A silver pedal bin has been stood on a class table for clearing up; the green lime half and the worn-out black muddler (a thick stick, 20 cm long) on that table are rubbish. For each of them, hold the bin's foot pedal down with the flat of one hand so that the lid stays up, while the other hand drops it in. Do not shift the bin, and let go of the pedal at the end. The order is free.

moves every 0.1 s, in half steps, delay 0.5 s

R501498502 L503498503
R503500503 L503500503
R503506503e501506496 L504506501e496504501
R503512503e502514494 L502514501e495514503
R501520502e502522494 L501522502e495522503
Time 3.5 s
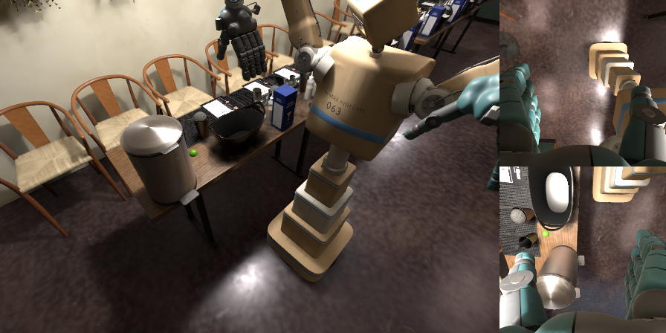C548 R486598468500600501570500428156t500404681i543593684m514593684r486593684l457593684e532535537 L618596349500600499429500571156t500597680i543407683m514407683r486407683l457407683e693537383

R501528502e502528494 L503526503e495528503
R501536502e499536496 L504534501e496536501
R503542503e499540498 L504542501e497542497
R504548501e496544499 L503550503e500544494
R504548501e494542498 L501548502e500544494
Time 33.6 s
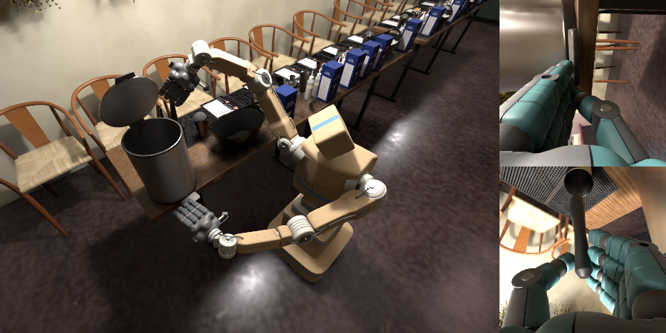C548 R407648502432573502494497400018t500475679i543519684m514519684r486519684l457519684e513649529 L425738394427515567511599491000t500485679i543475697m514475697r486475697l457475697e553740372

R545436485479474515500
R546438481479474515500
R548438474479474515500
R547440457479476515500
R543446441480478513500t500514495r500490496
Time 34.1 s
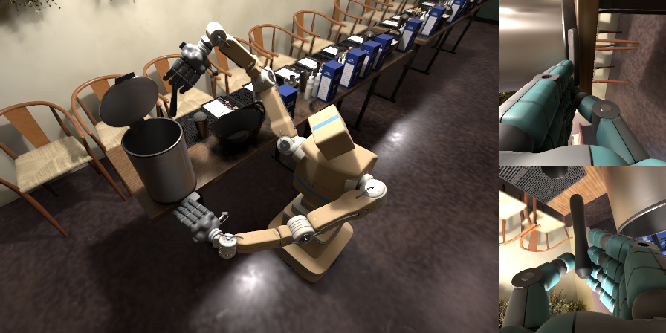C548 R418628498427561469522479405018t500475679i543519684m514519684r486519684l457519684e519650535 L425738394427515567511599491000t500485679i543475697m514475697r486475697l457475697e553740372

R527462422482480512500
R510480409485484510500
R494508405492490506500
R483530409499492502500
R475546415
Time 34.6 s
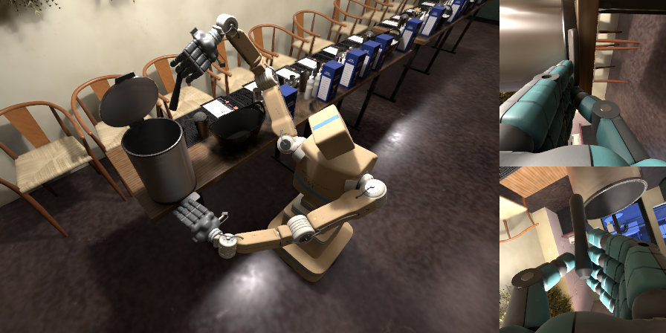C548 R430613487429543444546467417018t500475679i543519684m514519684r486519684l457519684e523651539 L425738394427515567511599491000t500485679i543475697m514475697r486475697l457475697e553740372

R471554422504498499500
R468560427507498498500
R466560433
R472550449504498499500
R480536466
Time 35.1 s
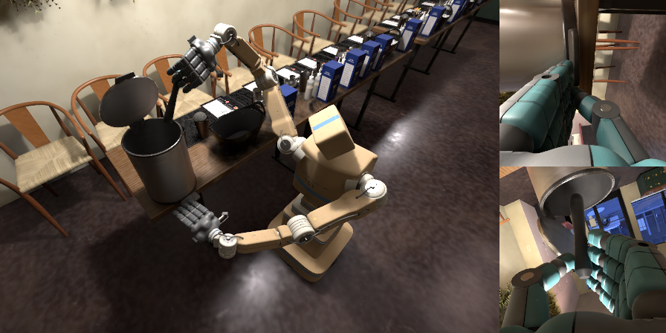C548 R426619462433539437553466422018t500475679i543518683m514519684r486518683l457518683e521651537 L425738394427515567511599491000t500485679i543475697m514475697r486475697l457475697e553740372

R492516483
hold
hold
R504502501t500511497i500494498m500493498r500493497l500494498
R504506501t500504499i500498499m500498499r500498499l500498499
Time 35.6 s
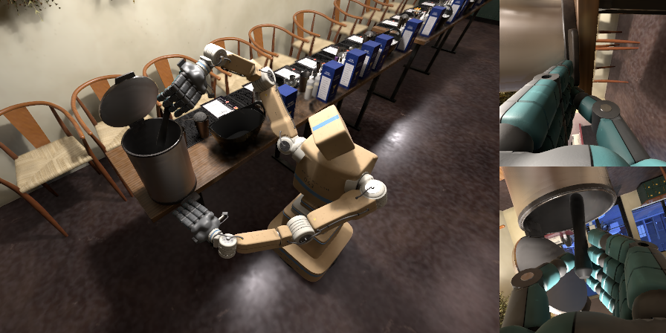C548 R418632448434543438553469421018t500475679i543518683m514519684r486518683l457518683e517649532 L425738394427515567511599491000t500485679i543475697m514475697r486475697l457475697e553740372

Rt500499500i500501500m500501500r500501500l500501500
R505498503t500499500i500501500m500501500r500501500l500501500
R519490515503498497500t500498500i500502500m500502500r500502500l500502500
R532484534505494491500t500498500i500502500m500502500r500502500l500502500
R551476557506490487500t500494500i500507500m500508500r500507500l500507500
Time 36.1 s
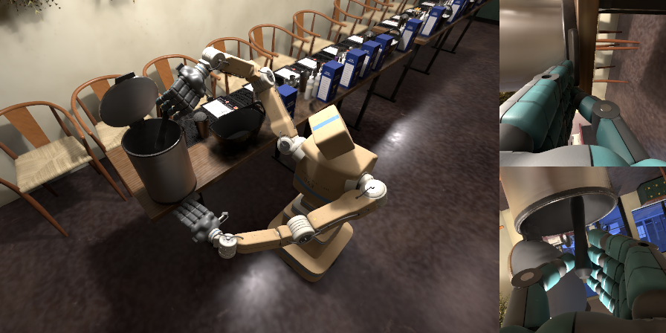C548 R418633448434543438553469421019t500474680i543519684m514519684r486519684l457519684e516650533 L425738394427515567511599491000t500485679i543475697m514475697r486475697l457475697e553740372

R561476574506490485500t500487500i500513500m500514500r500513500l500513500
R568478578508490486500t500483500i500517500m500517500r500517500l500517500 L505504503
R569482574508490486500t500484501i500516500m500516500r500516500l500516500 L505496503
R561486560507494489500t500490500 L505486503i500557478
R547490542504496493500t500495500 L507478504i500557478m500508499r500508499
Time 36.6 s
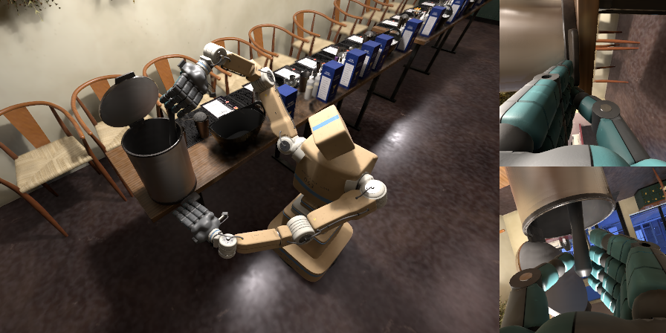C548 R424631455439548437554468423026t500471680i543523684m514523684r486523684l457523684e517651535 L425738394427515567511599491000t500485679i543475697m514475697r486475697l457475697e553740372

R528494520503498495500 L508472502i500557478m500508499r500508499
R513496506 L508472502i500529493m500508499r500508499
L506472502i500515497m500508499r500508499
L508472500i500511498m500508499r500508499
L516468494i500511498m500507499r500507499
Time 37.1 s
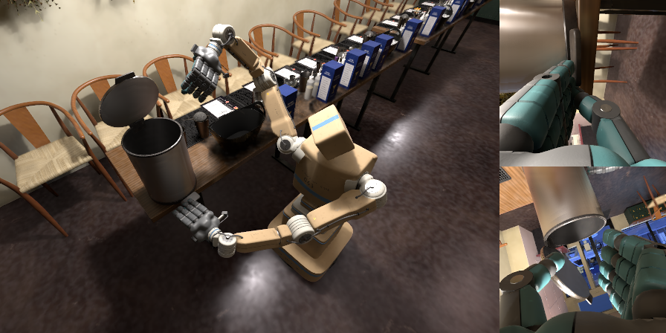C548 R439627472449556435557465425062t500454680i543542684m514542684r486542684l457542684e521653540 L425736394427516567512599489000t500486679i543476697m514476697r486476697l457476697e553739371

L525468484m500506499r500506499
L537472471
L547480463
L547488463m500515498r500515498
L541492472
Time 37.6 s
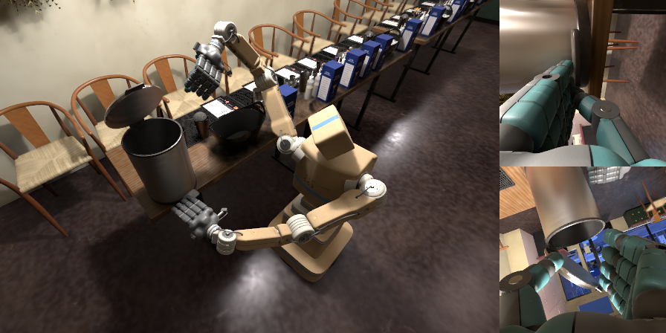C548 R440627473450558436556465425063t500454680i543543684m514543684r486543684l457543684e521652539 L426729394427517567513599488000t500485679i543474697m514474697r486474697l457474697e553737370

L525496484
Lm500507499r500507499
Lm500511498r500511498
hold
Lm500514498r500514498
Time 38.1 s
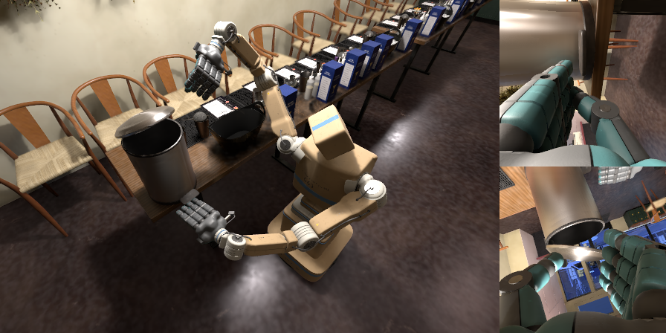C548 R440627473450558436556465425063t500454680i543543684m514543684r486543684l457543684e521652539 L435725385427517566513598488000t500484679i543473697m514473697r486473697l457473697e558745365

Lm500515498r500515498
L506496502
R506496500 L508494502m500514498r500514498
L508494502m500507499r500507499
Lm500506499r500506499
Lm500507499r500507499
hold
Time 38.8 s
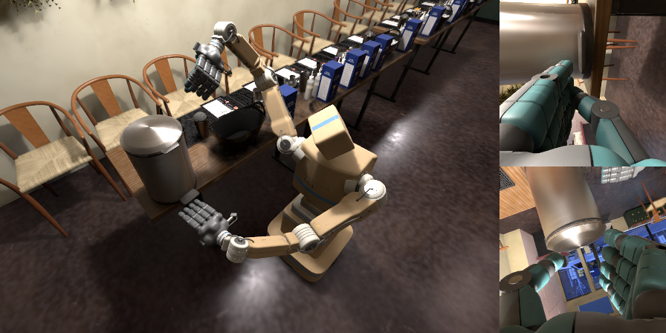C548 R440627473450558436556465425063t500454680i543543684m514543684r486543684l457543684e521652539 L436725384427517567513599488000t500484679i543474697m514473697r486473697l457474697e558746364

Lm500508499r500508499
hold
hold
hold
hold
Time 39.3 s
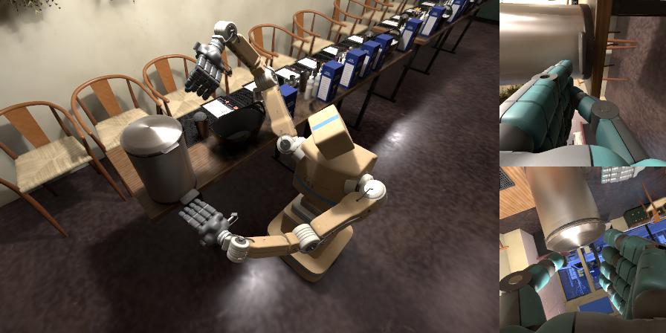C548 R440627473450558436556465425063t500454680i543543684m514543684r486543684l457543684e521652539 L437725384427517567513599488000t500484679i543473697m514473697r486473697l457473697e559746364

hold
hold
hold
hold
hold
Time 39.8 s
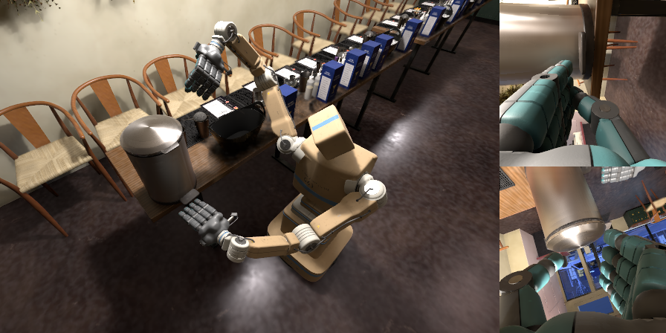C548 R440627473450558436556465425063t500454680i543543684m514543684r486543684l457543684e521652539 L437725384427517567513599488000t500484679i543473697m514473697r486473697l457473697e559746364

done
